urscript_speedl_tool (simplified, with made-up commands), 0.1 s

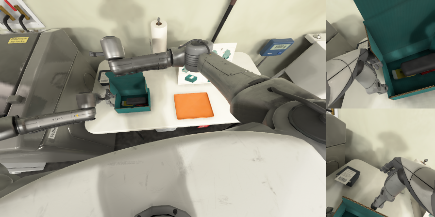R -268 461 531, -22 97 12, -9 -14 99, 104, tips 9 -9 133, 25 110 135, 7 113 135, -11 113 132. L -350 668 391, 21 98 2, 24 -3 -97, 59, tips 12 -13 134, 25 -88 135, 7 -89 135, -11 -89 131. Base. Head -13 64. Camera 1505, 0 90 44, 100 0 0

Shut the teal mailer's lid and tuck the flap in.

right: speedl(in_tool([-0.008, -0.146, 0.021, 0.00, 0.00, 0.00]), a=5)
right: rq_move(0)
right: set_thumb([0.000, 0.000, 0.000])
right: set_index([0.000, 0.000, 0.000])
right: set_middle([0.000, 0.000, 0.000])
right: set_ring([0.000, 0.000, 0.000])
left: speedl(in_tool([0.000, 0.000, 0.000, 0.00, 0.00, 0.00]), a=5)
left: rq_move(100)
left: set_thumb([0.000, 0.000, 0.000])
left: set_index([0.000, 0.000, 0.000])
left: set_middle([0.000, 0.000, 0.000])
left: set_ring([0.000, 0.000, 0.000])
set_base([0.000, 0.000, 0.00])
set_head([0.00, 0.00])
